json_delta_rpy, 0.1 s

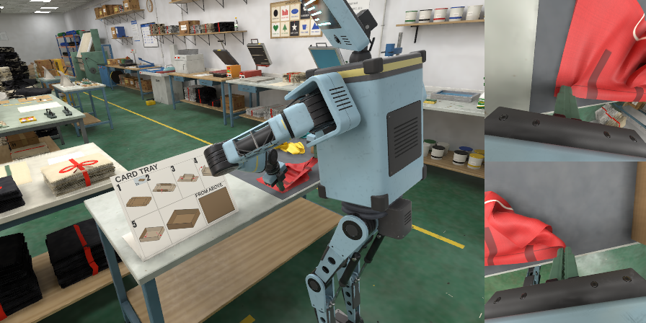R 311 -182 898, 0 -5 -100, 1 -100 5, 2. L 301 91 819, 0 -44 -90, 1 -90 44, 0. Base. Camera -515 975 1474, 71 -58 -40, -64 -76 -5

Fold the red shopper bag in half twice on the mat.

{"right": {"position": {"x": 0.0, "y": -6.5, "z": -10.1}, "grip": 0.00}}
